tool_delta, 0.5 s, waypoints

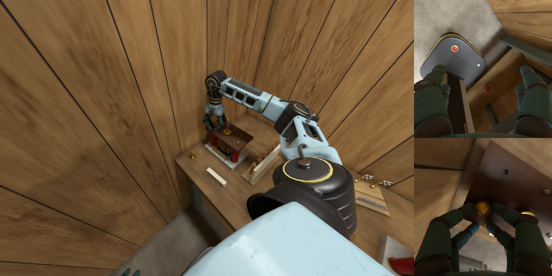R 35 440 524, 0 100 0, 93 0 -35, 23, tips 19 -20 131, 19 20 131, -19 14 131, -19 -14 131. L -254 664 -57, 21 92 33, 4 -34 94, 112, tips 19 66 131, 19 -66 131, -19 -66 131, -19 66 131. Base. Head -42 45. Camera 1374, 0 71 71, 100 0 0

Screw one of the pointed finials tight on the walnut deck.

R508485501500500608480t500518494i500475490m500480489r500521490 L500500500 B500500500
